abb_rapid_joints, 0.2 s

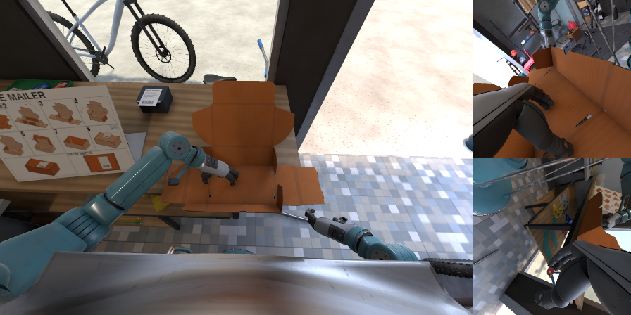R joints -38 24 5 124 42 -38 -93, 282 -288 -19, 58 -30 -76, 28 95 -16, 56, tips 15 11 124, 21 82 125, 4 82 125. L joints 26 23 -39 97 59 -75 -52, 389 70 17, 1 -1 -100, -1 100 -1, 78, tips 15 1 124, 21 -92 125, 4 -93 125. Torso joints 351. Base. Head 1 57. Camera 121 2 594, 54 1 -84, 2 -100 0
T_ROB_R: MoveAbsJ [-38.2,23.5,4.9,123.9,42.1,-37.6,-93.1], vmax, fine, tool0;
T_ROB_R: g_MoveTo 55.9;
T_ROB_R: Set_thumb [15.3,11.4,124.3];
T_ROB_R: Set_index [21.0,82.3,125.3];
T_ROB_R: Set_middle [4.4,82.3,125.5];
T_ROB_L: MoveAbsJ [26.3,22.6,-39.0,96.8,59.3,-74.6,-52.5], vmax, fine, tool0;
T_ROB_L: g_MoveTo 78.1;
T_ROB_L: Set_thumb [14.8,0.6,124.5];
T_ROB_L: Set_index [21.2,-91.9,125.3];
T_ROB_L: Set_middle [4.1,-93.1,124.6];
Set_torso [351.2];
Set_base [0.0,0.0,0.0];
Set_head [1.4,57.4];

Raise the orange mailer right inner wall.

T_ROB_R: MoveAbsJ [-33.4,22.5,3.9,120.7,41.6,-39.1,-93.6], vmax, fine, tool0;
T_ROB_R: g_MoveTo 56.2;
T_ROB_R: Set_thumb [15.2,11.1,124.3];
T_ROB_R: Set_index [21.0,82.5,125.4];
T_ROB_R: Set_middle [4.4,82.1,125.5];
T_ROB_L: MoveAbsJ [26.0,22.5,-39.3,95.5,59.0,-74.3,-53.1], vmax, fine, tool0;
T_ROB_L: g_MoveTo 76.6;
T_ROB_L: Set_thumb [14.7,-1.2,124.8];
T_ROB_L: Set_index [21.1,-92.7,125.2];
T_ROB_L: Set_middle [4.1,-93.1,125.5];
